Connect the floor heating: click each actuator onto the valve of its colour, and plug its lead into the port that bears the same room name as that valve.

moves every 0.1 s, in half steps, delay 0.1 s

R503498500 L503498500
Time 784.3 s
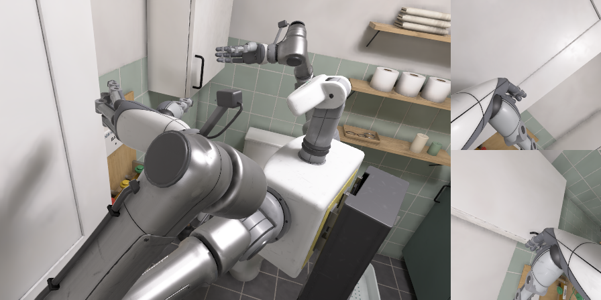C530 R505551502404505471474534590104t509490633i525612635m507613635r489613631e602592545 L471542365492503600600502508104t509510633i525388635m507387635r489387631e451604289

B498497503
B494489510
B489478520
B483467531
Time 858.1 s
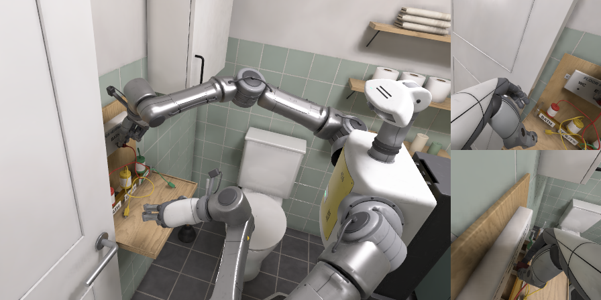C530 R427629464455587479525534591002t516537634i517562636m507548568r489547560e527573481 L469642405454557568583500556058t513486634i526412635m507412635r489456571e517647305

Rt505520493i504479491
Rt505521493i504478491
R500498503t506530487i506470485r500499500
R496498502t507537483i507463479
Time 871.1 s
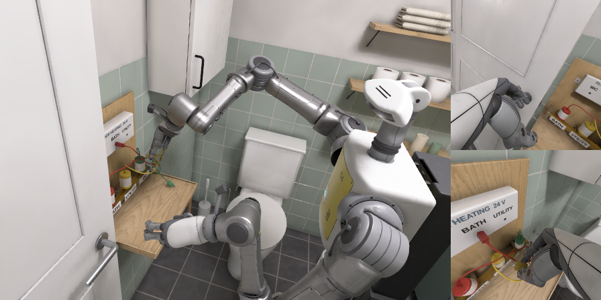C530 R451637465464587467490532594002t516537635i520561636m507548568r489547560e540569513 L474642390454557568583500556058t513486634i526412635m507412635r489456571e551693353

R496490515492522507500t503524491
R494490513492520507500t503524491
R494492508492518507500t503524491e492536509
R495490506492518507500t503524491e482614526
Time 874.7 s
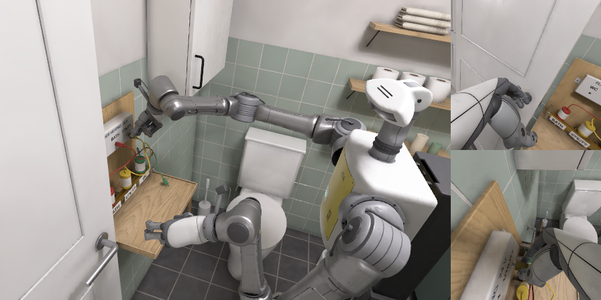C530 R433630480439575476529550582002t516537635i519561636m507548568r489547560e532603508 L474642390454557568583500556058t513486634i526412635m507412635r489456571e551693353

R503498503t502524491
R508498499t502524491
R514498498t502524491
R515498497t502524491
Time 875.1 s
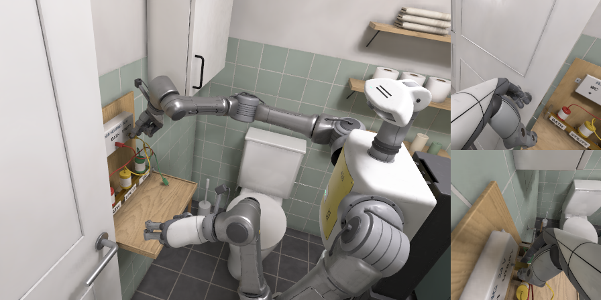C530 R433630480439575476529550582002t516537635i520561636m507548568r489547560e532603509 L473642390454557568583500556058t513486634i526412635m507412635r489456571e551693353

R512498497t502524491
Rt502524491
Rt502524491
Rt502524491
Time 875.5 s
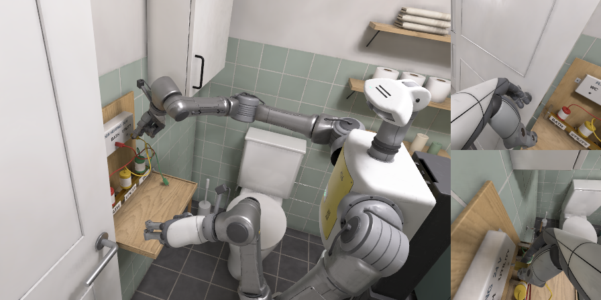C530 R435630480439575476529550581002t516537635i520561636m507548568r489547560e533604511 L474642390454557568583500556058t513486634i526412635m507412635r489456571e551693353

Rt502524491
Rt502524491
Rt502524491
Rt502524491
Rt502524491
Rt502524491
R502498501500498503500t502524491
R500498500502498507500t502524491
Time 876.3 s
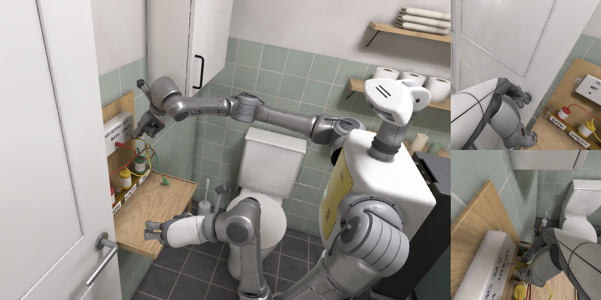C530 R435630480439575476529550582002t516537635i520561636m507548568r489547560e533604511 L474642390454557568583500556058t513486634i526412635m507412635r489456571e551693353

R497498500502498510500t502524491
R496498502502500510500t502524491
R495498503502500507500t502524491
R493500502t502524491
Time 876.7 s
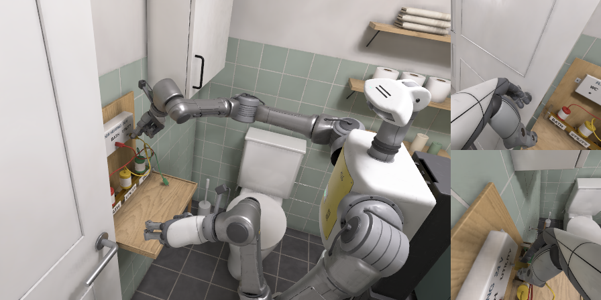C530 R434630480435572476526550583002t516537635i520561636m507548568r489547560e534605512 L474642390454557568583500556058t513486634i526412635m507412635r489456571e551693353

R494498501t502524491
R496498502t502524491
Rt502524491
Rt502524491
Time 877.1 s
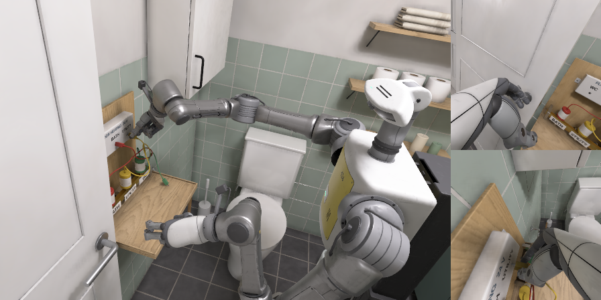C530 R433630480434571477525550583002t516537635i520561636m507548568r489547560e533606511 L474642390454557568583500556058t513486634i526412635m507412635r489456571e551693353

Rt502524491
Rt502524491
Rt502524491
Rt502524491
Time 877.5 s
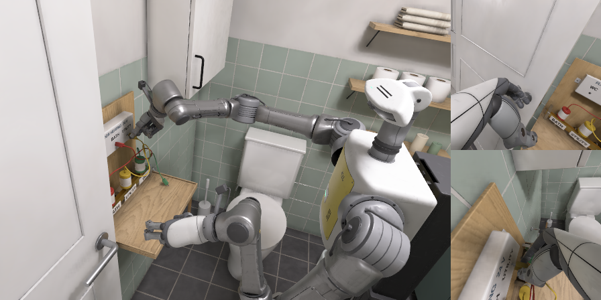C530 R433631480434571477525550583002t516537635i520561636m507548568r489547560e533606511 L474642390454557568583500556058t513486634i526412635m507412635r489456571e551693353

R499496502t502524491
R502496501t502524491
R504498501t502524491
R511498499t502524491
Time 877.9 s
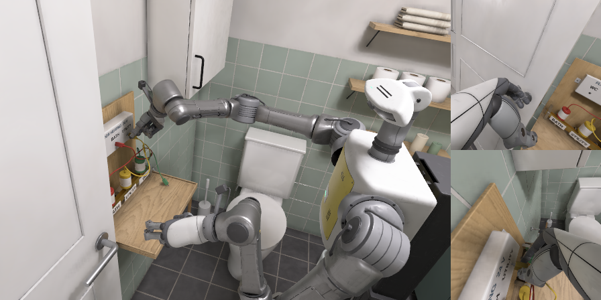C530 R433630480434571477525550583002t516537635i520561636m507548568r489547560e533606511 L474642390454557568583500556058t513486634i526412635m507412635r489456571e551693353

R515498497t502524491
R515496497t502524491
R511496496t502524491e502498501
R507498498t502524491e502494501
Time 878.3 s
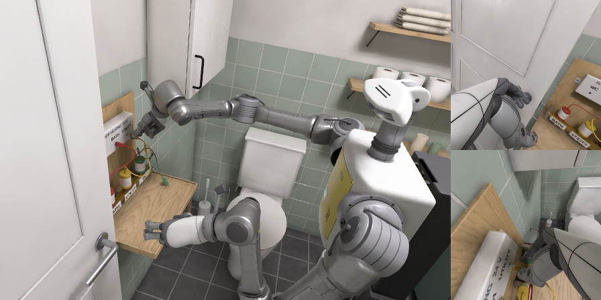C530 R435630480434571477525550583002t516537635i520561636m507548568r489547560e534606513 L474642390454557568583500556058t513486634i526412635m507412635r489456571e551693353

Rt502524491
Rt502524491
Rt502524491
Rt502524491
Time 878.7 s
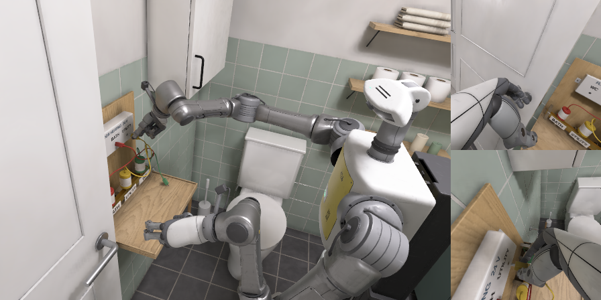C530 R435630480434571477525550583002t516537635i520561636m507548568r489547560e534605513 L474642390454557568583500556058t513486634i526412635m507412635r489456571e550693353

Rt502524491
Rt502524491
Rt502524491
Rt502524491
R501496498498500496500t502524491
R500496500498500490500t502524491
R496496502495502483500t502524491
R493494502493502479500t502524491
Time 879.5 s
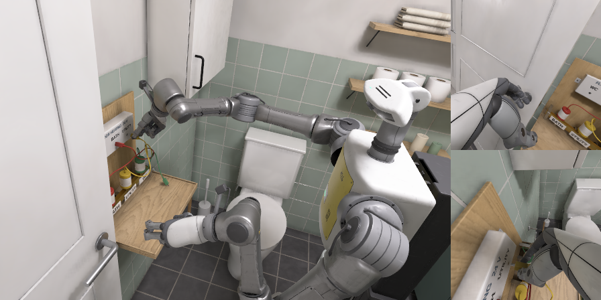C530 R435631480437574476527550582002t516537635i520561636m507548568r489547560e534605512 L474642390454557568583500556058t513486634i526412635m507412635r489456571e550693353

R493494502493502479500t502524491
R493496502497500485500t502524491
R493496502499500492500t502524491
R494498501t502524491
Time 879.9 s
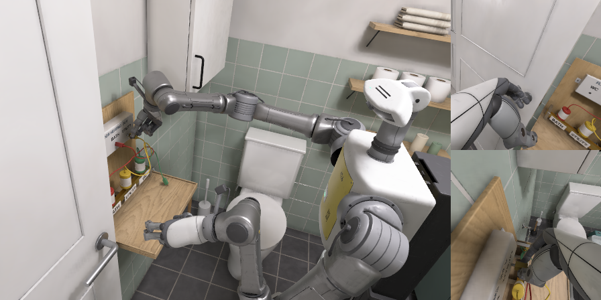C530 R433630480447581473534549580002t516537635i520561636m507548568r489547560e530600505 L474642390454557568583500556058t513486634i526412635m507412635r489456571e550693353

R497498503t502524491
R497498503t502524491
Rt502524491
Rt502524492
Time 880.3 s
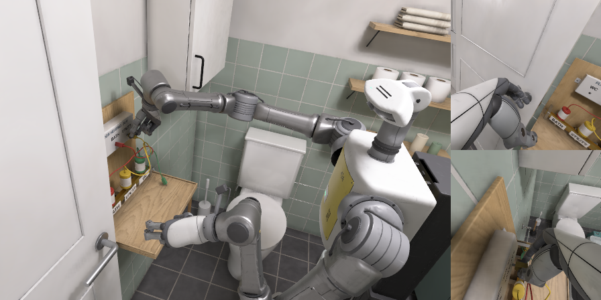C530 R433630480448581473535549580002t516537635i520561636m507548568r489547560e530600503 L474642390454557568583500556058t513486634i526412635m507412635r489456571e550693353

Rt502524492
Rt502524492
Rt502524491
Rt502523491
R499498502t503530488i503470486
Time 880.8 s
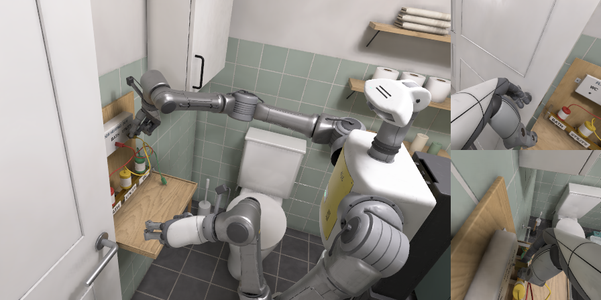C530 R432630480448581473535549580002t516537635i520561636m507548568r489547560e529600503 L474642390454557568583500556058t513486634i526412635m507412635r489456571e550693353

R496498502t505539481i506462478
R493500502t505540480i506461477
R488500503t505540480i507461477
R482502506t505540480
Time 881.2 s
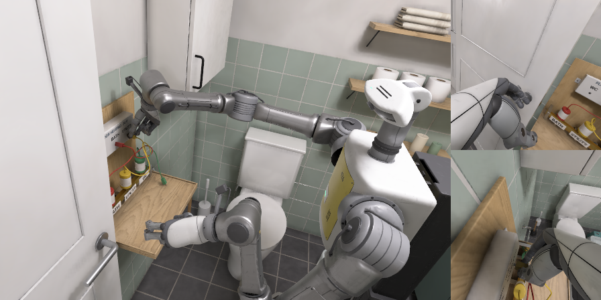C530 R432630480448581473535549580001t516537635i518560636m507548568r489547560e529599502 L474642390454557568583500556058t513486634i526412635m507412635r489456571e550693353

R484502507t504540480
R488502506t504539480
R486504504t505540480
Rt505540480
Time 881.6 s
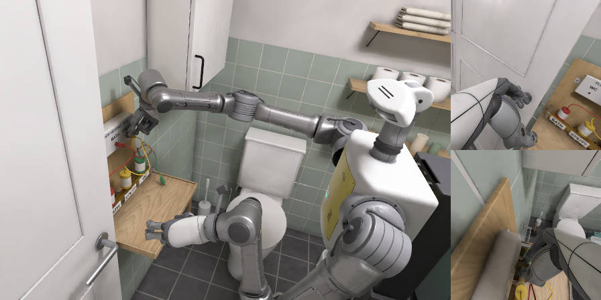C530 R430630481448581473535549580001t516538634i517561636m507548568r489547560e528599500 L474641390454557568583500556058t513486634i526412635m507412635r489456571e550693353

Rt505539480
Rt505539480
Rt505538482i508462479
R493504502t504535484i507465482
R499502502t504533485i507467483
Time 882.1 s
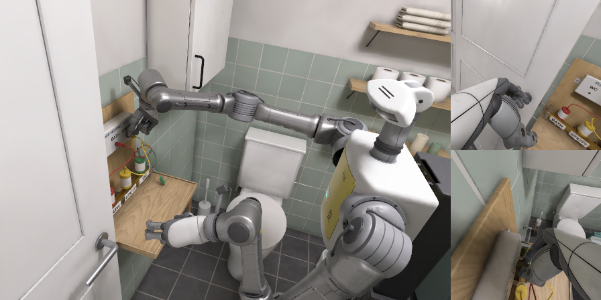C530 R430630481448581473535549580001t516538634i517561636m507548568r489547560e528599500 L474642390454557568583500556058t513486634i526412635m507412635r489456571e550693353

R503502500t503531486i506468484
R507500501t503530487i506469485
R508500499t504529488i506470486
Rt503529488i505471486
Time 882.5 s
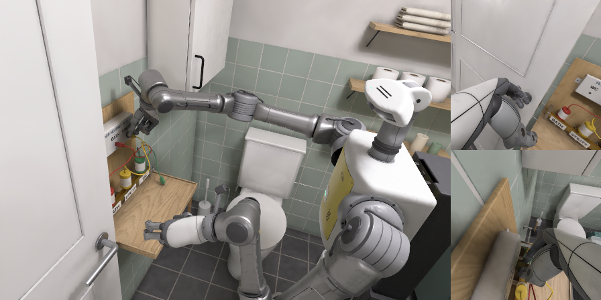C530 R431630481448581473535549580001t516537635i518561636m507548568r489547560e529599502 L473642390454557568583500556058t513486634i526412635m507412635r489456571e550693353

Rt503529489i505472487
R506498499t503529488
Rt504529488
Rt504529488i505473487
Rt503525491i504476490
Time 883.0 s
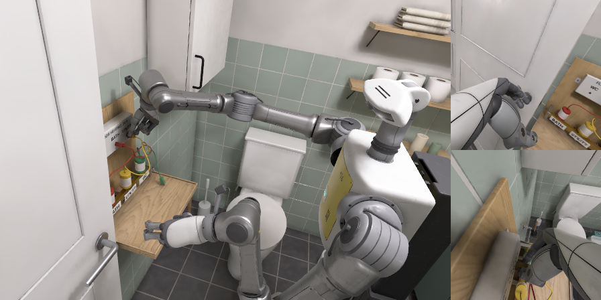C530 R431630481447581473535549580001t516537635i517561636m507548568r489547560e529599502 L474642390454557568583500556058t513486634i526412635m507412635r489456571e550693353

Rt501510497i501490497
R503498500t500499500i501500500
Ri500501500
R503498500
Rt500500499i500501500
R506496502t500499500i500502500
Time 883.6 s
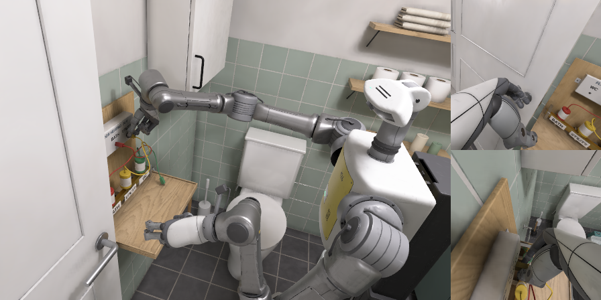C530 R431630481448581473535549580005t516534635i517563636m507548568r489547560e529599502 L474642390454557568583500556058t513486634i526412635m507412635r489456571e550693353

R516488503496496502500t499495499i499507499m500500502r500499502
R526480506490490502500t499492500i499509499m500499505r500498506
R539474508490474500500t499491499i499510499m500499504r500497507
R548472510490458497500t499491500i500510500m500499507r500498507e529496559
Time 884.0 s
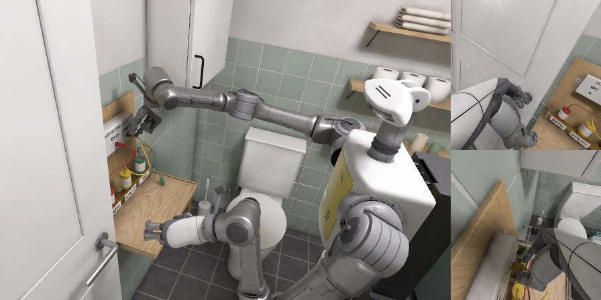C530 R434628481448579468530552580014t515529634i517570635m507548571r489545564e531600506 L474642390454557568583500556058t513486634i526412635m507412635r489456571e550693353

R551474507496444492500i500508500r500499505e530484555
R549480506504436485500m500501505r500500504e521484535
R544488502513430484500m499500505e514484521
R536498500517428485500r500500501
